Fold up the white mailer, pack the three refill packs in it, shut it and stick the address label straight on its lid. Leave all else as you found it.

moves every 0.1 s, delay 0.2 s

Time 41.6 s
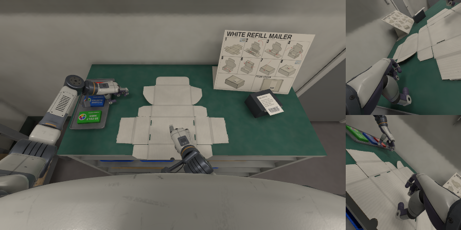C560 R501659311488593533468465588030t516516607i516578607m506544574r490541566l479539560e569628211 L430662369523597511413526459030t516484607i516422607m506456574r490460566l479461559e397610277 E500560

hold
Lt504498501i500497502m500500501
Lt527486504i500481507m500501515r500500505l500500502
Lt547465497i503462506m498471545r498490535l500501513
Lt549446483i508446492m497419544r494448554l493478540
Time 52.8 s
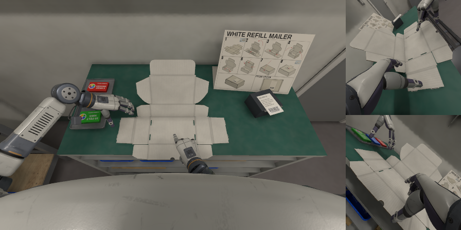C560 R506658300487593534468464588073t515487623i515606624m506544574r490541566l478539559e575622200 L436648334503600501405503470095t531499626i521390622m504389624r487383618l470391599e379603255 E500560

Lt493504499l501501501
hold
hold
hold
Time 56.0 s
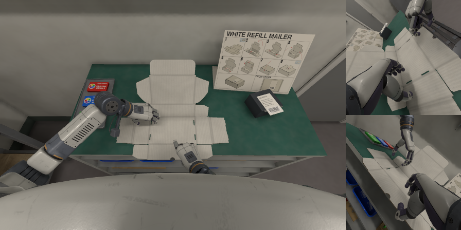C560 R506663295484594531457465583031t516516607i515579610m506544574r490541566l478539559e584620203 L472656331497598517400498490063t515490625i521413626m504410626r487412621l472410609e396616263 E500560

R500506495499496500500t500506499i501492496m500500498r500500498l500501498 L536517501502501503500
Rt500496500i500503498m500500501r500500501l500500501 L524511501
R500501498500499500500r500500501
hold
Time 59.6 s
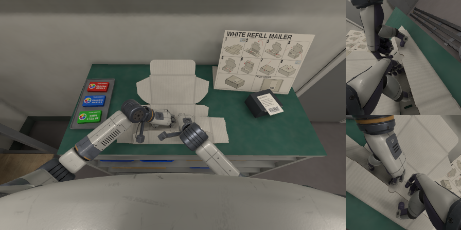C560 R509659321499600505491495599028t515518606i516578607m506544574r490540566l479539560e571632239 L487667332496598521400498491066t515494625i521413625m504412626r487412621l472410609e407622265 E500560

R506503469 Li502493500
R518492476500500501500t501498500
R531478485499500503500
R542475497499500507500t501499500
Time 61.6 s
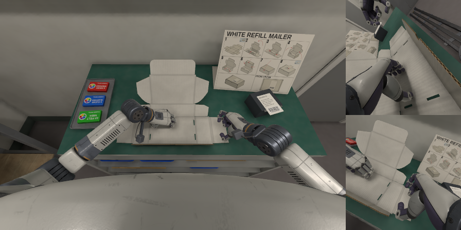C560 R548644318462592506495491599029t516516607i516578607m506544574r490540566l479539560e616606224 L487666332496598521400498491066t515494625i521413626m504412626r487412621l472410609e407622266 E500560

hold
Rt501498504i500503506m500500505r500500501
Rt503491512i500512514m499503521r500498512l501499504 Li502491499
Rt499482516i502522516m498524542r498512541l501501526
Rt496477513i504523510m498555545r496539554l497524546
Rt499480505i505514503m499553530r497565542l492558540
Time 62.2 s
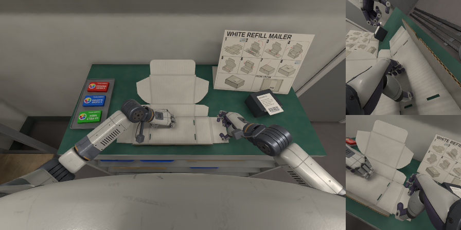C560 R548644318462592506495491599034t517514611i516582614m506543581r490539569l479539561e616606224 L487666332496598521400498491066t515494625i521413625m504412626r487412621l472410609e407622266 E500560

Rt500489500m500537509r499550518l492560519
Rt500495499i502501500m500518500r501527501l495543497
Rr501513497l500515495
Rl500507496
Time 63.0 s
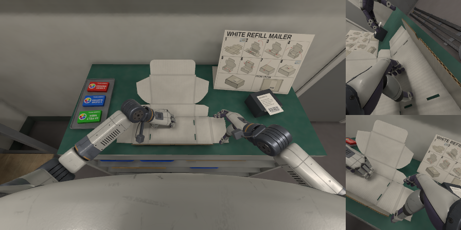C560 R548644318462592506495491599096t515488623i521606624m504606625r488607621l472603602e616606224 L487666332496598521400498491066t515494625i521412625m504412626r487412621l472410609e407622266 E500560

R508501527501500503500t500513500i500488500m500488500r500488500l501495503
R507502528501500503500t500512500i500488500m500488500r500488500l500491503 Li502492500
R507502528501500503500t500513500i500488500m500488500r500488500l500490503
R506503527501500503500t500507500i500490500m500489500r500494500l500490502
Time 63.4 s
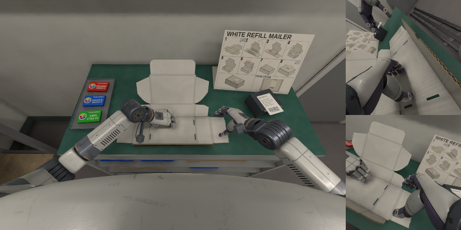C560 R550644326459591508495490599072t515504624i521590625m504591625r488591622l473596607e617606230 L487666332496598521400498491066t515494625i521413625m504412626r487412621l472410609e407622266 E500560

R506503527501500503500t500505500i500495500m500495500r500495500l500493501
R505505527501500503500t500499500i500499500m500499500l500494500
R504505527t500506500i500497500m500499500r500497500
R502506526500499502500t500502500i500499500
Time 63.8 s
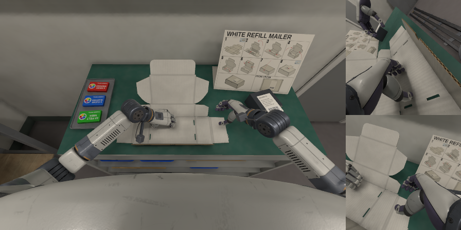C560 R551645335456589509495488599052t515513624i521579625m504580625r488582622l473584609e617607236 L487666332496598521400498491066t515494625i521413625m504412626r487412621l472410609e407622266 E500560

R501507527500500503500t500507500i500496500m500497500
R500508527500500503500t500499500i500501500m500499500
R499509526500500502500t500499500
R499510526500500502500
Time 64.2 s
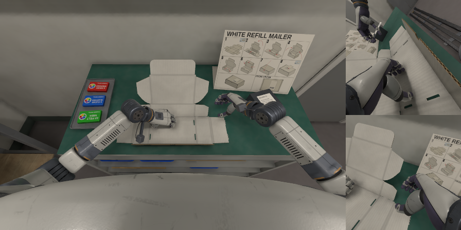C560 R552647345453588509495487599047t515516624i521577626m504579625r488579622l473581609e616608244 L487666332496598521400498491066t515494625i521413625m504412626r487412621l472410609e407622266 E500560

R498510526499500502500
R498511526499500502500
R497511527499500502500 Li502491500
R497512527499500502500
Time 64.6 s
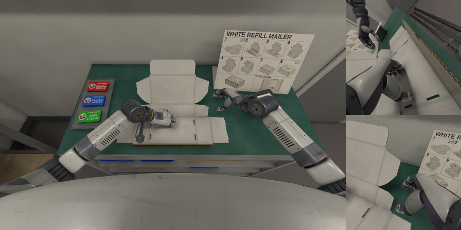C560 R551650356450586508495488599048t515515624i521578625m504578625r488579622l472581609e611611255 L487666332496598521400498491066t515494625i521413625m504412626r487412621l472410609e407622266 E500560

R497511526499500502500
R497510524499500502500
R498507516
hold
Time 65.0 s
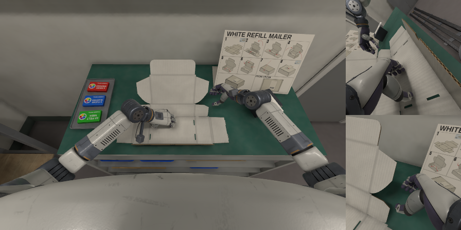C560 R550654367447585507495489599048t515515624i521578625m504578625r488579622l472581609e606613264 L487666332496598521400498491066t515494625i521413626m504412626r487412621l472410609e407622266 E500560

R501502502
hold
hold
R496506502497500508500
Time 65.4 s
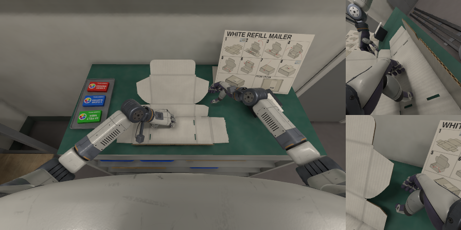C560 R549655369447584506495489599048t515515624i521578625m504578625r488579622l472581609e605613265 L487666332496598521400498491066t515494625i521413626m504412626r487412621l472410609e407622266 E500560

R491510502494499515500
R488513503493499518500
R488512502493499518500
R490511493494499518500
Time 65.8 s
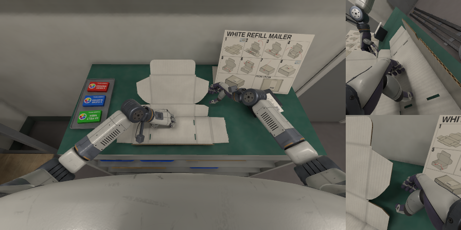C560 R546657369436577502495494600048t515515624i521578625m504578625r488579622l472581609e602615267 L487666332496598521400498491066t515494625i521413626m504412626r487412621l472410609e407622266 E500560

R493508483496499516500
R495505473497500512500
R494501469499500508500
R489500468499500505500
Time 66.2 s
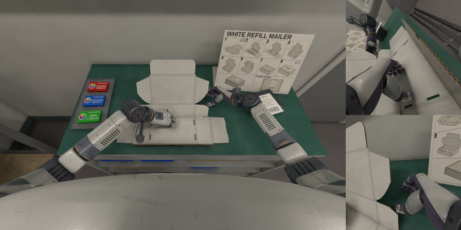C560 R542660366421561496495499600048t515515624i521578625m504578625r488579622l472581609e598618264 L487666332496598521400498491066t515494625i521413626m504412626r487412621l472410609e407622265 E500560

R482499473500500503500
R474499482500500503500
R470501491
R471501499499500502500t501498500
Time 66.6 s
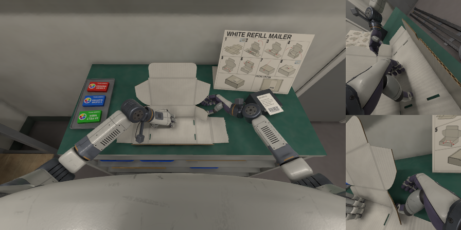C560 R536659352416555496495500600047t514516624i521578625m504578625r488579622l472581609e599620252 L487666332496598521400498491066t515494625i521413626m504412626r487412621l472410609e407622266 E500560

R475501504t501505500i500494500m500494500r500494500l500494500
R484501504t501512500i500488500m500488500r500488500l500488500
R491501501500500500500i500488500m500488500r500488500l500488500
R496501499t501497500i500501500m500487500r500488500l500488500 Li501491499
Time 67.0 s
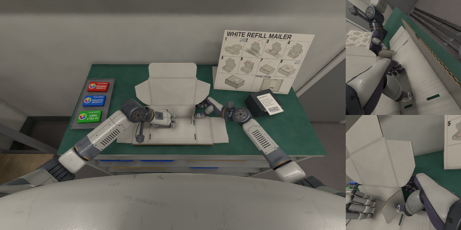C560 R525659351415553496495500600043t514517624i521575626m504575626r488576622l472578609e596622254 L487666332496598521400498491066t515494625i521413626m504412626r487412621l472410609e407622266 E500560

R496501499t501502499i500499499m500500499r500495500l500496500
R496501498t502506499i500498499m500502499
R495501498t501511498i500493499m500503499r500499500l500499500 Li502490499
R495501498
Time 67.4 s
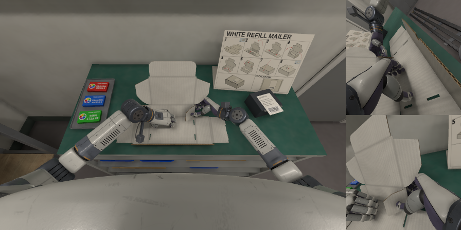C560 R523659351415553496495500600031t514520624i521570625m504563626r488564622l472565609e595623253 L487666332496598521400498491066t515494625i521413625m504412626r487412621l472410609e407622266 E500560

R495501498t501508499i500495500m500498500r500498500l500498500
R494502498t501507499i500495499m500497500r500498500l500498500
R494502498t501507499i500493499m500497500r500498500
R493502497t501508498i500492498m500496499r500497500l500497500
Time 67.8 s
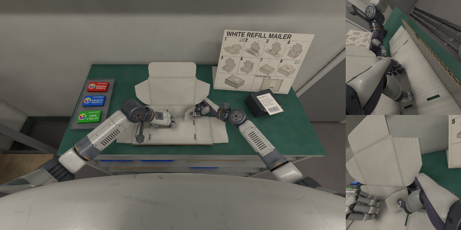C560 R522659349415552496496500600021t515529623i521565625m504566625r488562622l472564609e595623252 L486666332496598521400497491066t515494625i521413625m504412626r487412621l472410609e407622265 E500560

R493502496t500509498i500491498m500496499r500497500 Li502489500
R493502496t500509498i499491498r500497500l500497500
R492502496t500508498i499491498m500497500
R492502496t501509498i499491498m500497500r500498500l500498500
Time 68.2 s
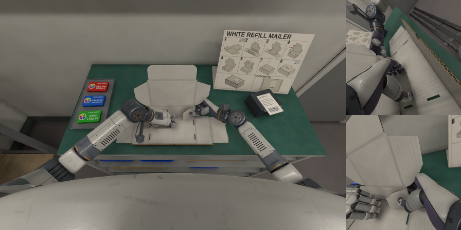C560 R521659348414551497496500600011t515535622i521561625m504561624r488559622l472561609e595623251 L486666332496598521400497491066t515494625i521413625m504412626r487412621l472410609e407622265 E500560

R493502497t501506498i500493498
R498501500t501500500i500499500m500501500r499500500l500501500
R502501503t500496501i500504500m500503500r500502500l500502500
R504501505t500494501i500506500m500506500r500505500l500505500
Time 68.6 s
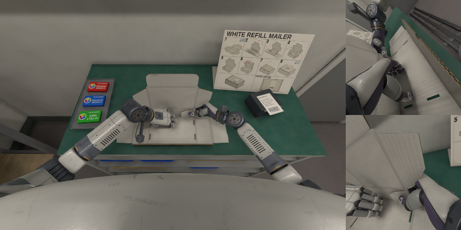C560 R520659347415552496496500600004t514539621i521557624m504558624r488557622l472559609e595623250 L487666332496598521400498491066t515494625i521413625m504412626r487412621l472410609e407622266 E500560

R506501506t500493501i500507500m500507500r501507500l500506500
R509501506t500484501i500513501m500513501r501513500l500515500
R513501507501500499500t500482501i500512501m500511501r500510500l500514500
R518500507502500498500t501482501m500508501r500510500
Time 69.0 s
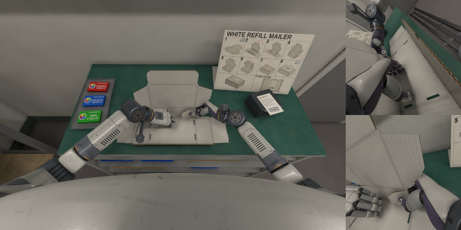C560 R522659348415553496495500600018t515532623i521564624m504565624r488563622l472565609e596623251 L487666332496598521400498491066t515494625i521412625m504412626r487412621l472410609e407622266 E500560

R523500506502500498500t501490501r499506500l501504500
R529499501502500497500t500499500
R535497495501500496500t500504500m500501500
R542495486501500495500t500505500r500501500
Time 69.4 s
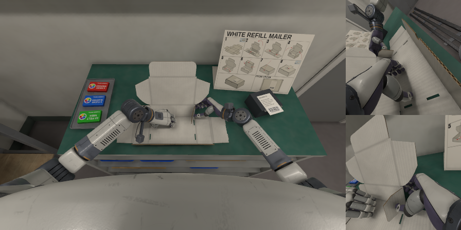C560 R530659350416555497495498600046t515513624i521575625m504575625r488575622l472578609e599621251 L487666332496598521400498491066t515494625i521412625m504412626r487412621l472410609e407622266 E500560

R545494480501500494500
R530496485
R512498495
R501501501
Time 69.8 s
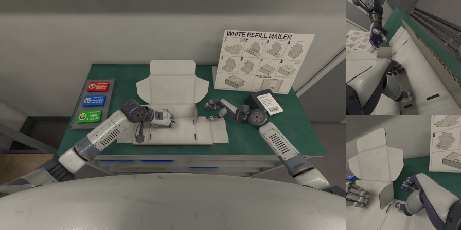C560 R544657345420560498495496600042t515518624i521575625m504575625r487576622l473578610e607616245 L487666332496598521400498491066t515494625i521412625m504412626r487412621l472410609e407622265 E500560

Li502490500
hold
R504501490499498499500
R510500469499493497500e518484481
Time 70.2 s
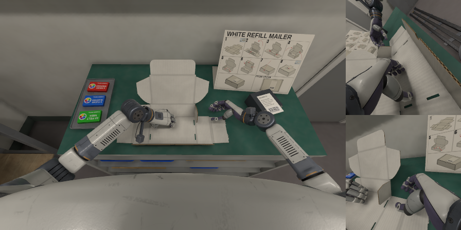C560 R547656343421561498495496600042t515518624i521575625m504575625r487576622l473578610e610614243 L487666332496598521400498491066t515494625i521412626m504412626r487412621l472410609e408622265 E500560

R515498453499490495500 Li501490499
R517497447499488495500
R515498446499488496500
R513500446499489496500
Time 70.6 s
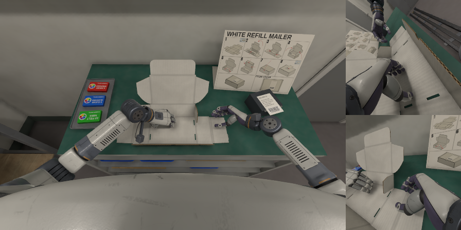C560 R551656332424565492487497599042t515518624i521575625m504575625r487576622l473578610e615609236 L487666332496598521400498491066t515494625i521413626m504412626r487412621l472410609e407622265 E500560

R509502446499490497500 L500511500i502490499
R503504447499490498500
R495507450499492499500
R487510455499494500500
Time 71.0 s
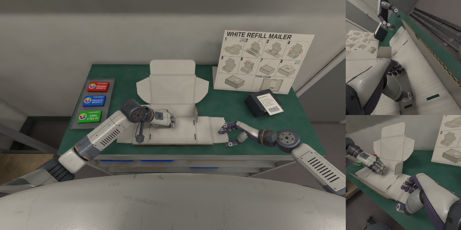C560 R556655306431569479471499596042t515518624i521575625m504575625r487576622l473578610e623596219 L487666332496598521400498491066t515494625i521413626m504412626r487412621l472410609e407622266 E500560

R478510469
R470510488499501500500 Li502491499
R472507510500504500500
R482503527500505500500
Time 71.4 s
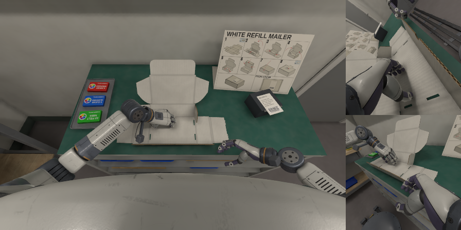C560 R551658290433569474464500593042t515518624i521575625m504575625r487576622l473578610e622594212 L487667332496598521400498491066t515494625i521412626m504412626r487412621l472410609e407622266 E500560

R490500536500507500500
R489498537500510500500
R482497532500513500500
R475498524500513500500m500501501
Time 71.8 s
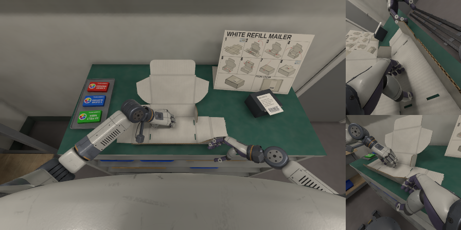C560 R542660300431569480472500596042t515518624i521575625m504575625r487576622l473578610e618602219 L487667332496598521400498491066t515494625i521413625m504412626r487412621l472410609e407622265 E500560

R471499514500512500500
R471500504500509500500i501502500
R473500499500507500500t500511500i501489500m500488499r500488500l500490500 Li502491500
R478501497500505500500m500487499
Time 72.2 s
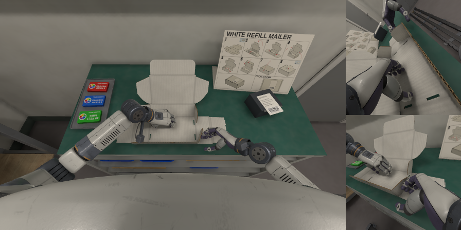C560 R532659308428569492489500599041t515518624i520573625m504576626r487576622l473578610e607612217 L487667332496598521400498491066t515494625i521413625m504412626r487412621l472410609e407622265 E500560

R484501499499503500500t500511500i500489500m500487499r500487500l500490500
R490502501t500509500i500503500m500495500l500495500
R493502504500501500500t500497500m500496500r500495500l500494500
R495502505t500502499i500497499m500501500r500496500l500494500
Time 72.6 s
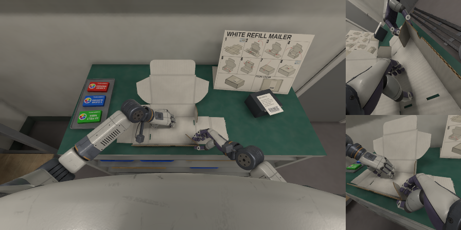C560 R524659307428569496496500600020t515528624i521563625m504563625r487563622l472567610e598618213 L487667332496598521400498491066t515494625i521412625m504412626r487412621l472410609e407622266 E500560

R495502505t501509496i500490498m500498499
R496501504t501511497
R497501504t502511497
R498501504t502509498i499495499m500498500r500499500l500499500
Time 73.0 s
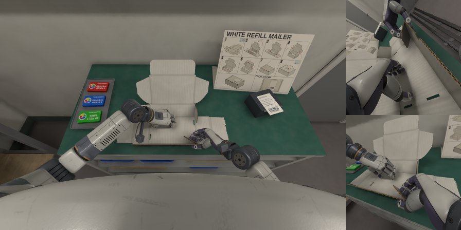C560 R521659308428569497496500600016t515531623i521562624m504561625r487558622l472561610e595619213 L487667332496598521400498491066t515494625i521413625m504412626r487412621l472410609e407622266 E500560

R499501504t502508498i499495499
R499501504t501508498i499494498m500498499r500498500l500498500
R498501505t501508498i500493498m500497499
Rt501509497i500493498r500498500l500498500
